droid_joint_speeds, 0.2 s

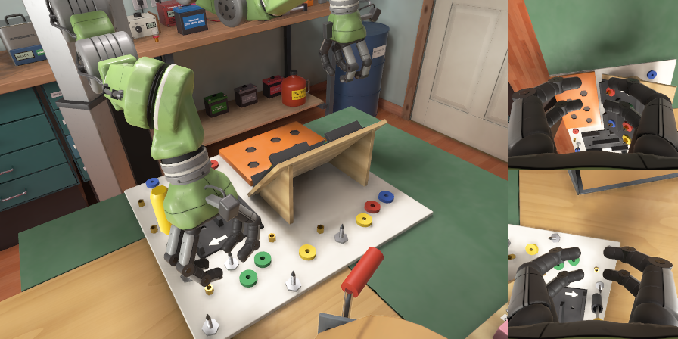R joints 40 -16 72 47 150 106 -133, 466 -504 126, 25 -14 -96, -51 -86 0, 29, tips 18 -23 131, 18 21 130, -18 22 130, -18 -22 130. L joints -22 18 44 55 110 153 -94, 569 21 208, 7 6 -100, 65 -76 0, 34, tips 18 26 132, 18 -23 131, -18 -23 131, -18 23 131. Torso joints 811. Base. Camera 636 -791 529, -29 76 -59, 95 31 -7

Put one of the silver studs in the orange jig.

[0.10, 0.16, -0.21, -0.10, 0.12, -0.22, -0.02, 0.80, 0.000, 0.000, 0.000, 0.000, -0.012, 0.000, 0.000, -0.012, 0.000, 0.000, 0.012, 0.000, 0.14, -0.01, 0.02, -0.03, 0.07, 0.01, -0.12, 0.76, 0.000, 0.000, 0.000, 0.000, 0.000, 0.000, 0.000, 0.000, 0.000, 0.000, 0.000, 0.000, 0.000, 0.000, 0.000, 0.00]
